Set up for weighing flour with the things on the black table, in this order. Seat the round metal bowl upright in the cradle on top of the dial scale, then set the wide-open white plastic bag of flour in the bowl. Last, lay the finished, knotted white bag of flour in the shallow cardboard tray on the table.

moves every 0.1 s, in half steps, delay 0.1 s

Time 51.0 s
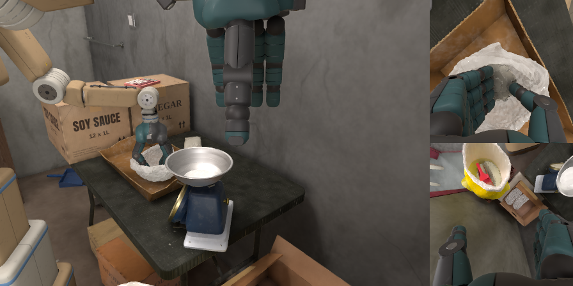C525 R511531353506600492516507598157t500404681i543593684m514593684r486593684l457593684e427492357 L443643513501600495401500486032t500531680i543472684m514472684r486472684l457472684e359565511

hold
hold
hold
hold
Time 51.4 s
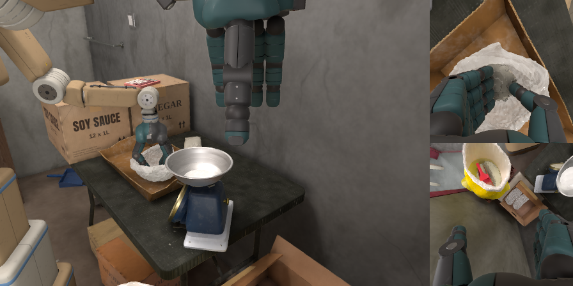C525 R511531353506600492516507598157t500404681i543593684m514593684r486593684l457593684e427492357 L443643513501600495401500486032t500531680i543472684m514472684r486472684l457472684e359565511

hold
hold
hold
hold
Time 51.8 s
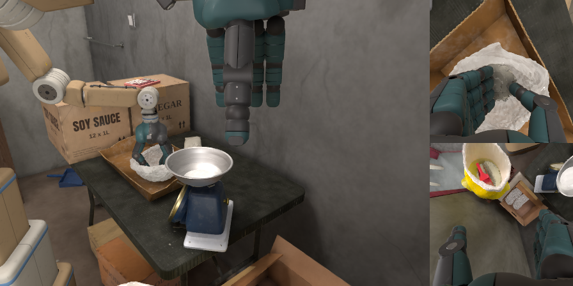C525 R511531353506600492516507598157t500404681i543593684m514593684r486593684l457593684e427492357 L443643513501600495401500486032t500531680i543472684m514472684r486472684l457472684e359565511

hold
hold
hold
hold
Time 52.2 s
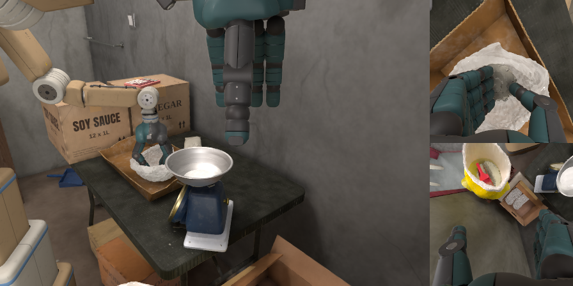C525 R511531353506600492516507598157t500404681i543593684m514593684r486593684l457593684e427492357 L443643513501600495401500486032t500531680i543472684m514472684r486472684l457472684e359565511

hold
hold
Lt500504500i500496500m500496500r500496500l500496500
Lt500509500i500490500m500490500r500490500l500490500
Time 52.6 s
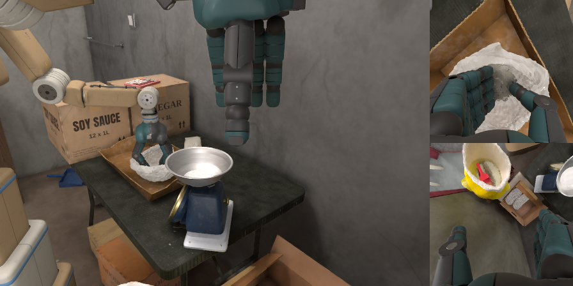C525 R511531353506600492516507598157t500404681i543593684m514593684r486593684l457593684e427492357 L443643513501600495401500486034t500531680i543472684m514472684r486472684l457472684e359565511

Lt500515500i500486500m500486500r500486500l500486500
Lt500518500i500483500m500483500r500483500l500483500
Lt500520500i500482500m500482500r500482500l500482500
Lt500520500i500482500m500482500r500482500l500482500
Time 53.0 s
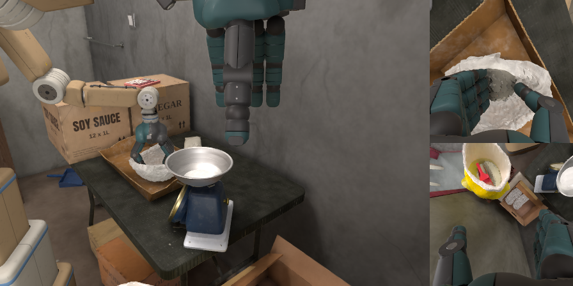C525 R511531353506600492516507598157t500404681i543593684m514593684r486593684l457593684e427492357 L443643513501600495401500486068t500548681i543453684m514453684r486453684l457453684e359565511

Lt500521500i500482500m500482500r500482500l500482500
Lt500521500i500482500m500482500r500482500l500482500
Lt500521500i500482500m500482500r500482500l500482500
Lt500521500i500484500m500484500r500484500l500484500
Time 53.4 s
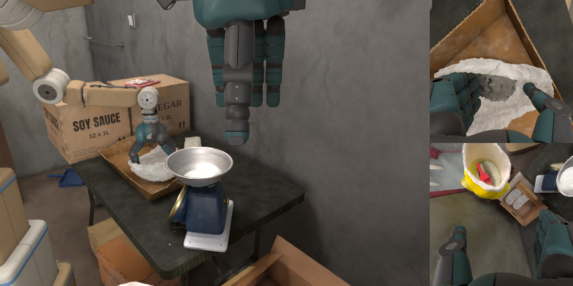C525 R511531353506600492516507598157t500404681i543593684m514593684r486593684l457593684e427492357 L443643513501600495401500486113t500570681i543431684m514431684r486431684l457431684e359565511

Lt500519498i500487499m500487499r500487499l500487499
Lt500516498i500490499l500489499
Lt500513498i500492499l500491499
Lt500513497i500492499
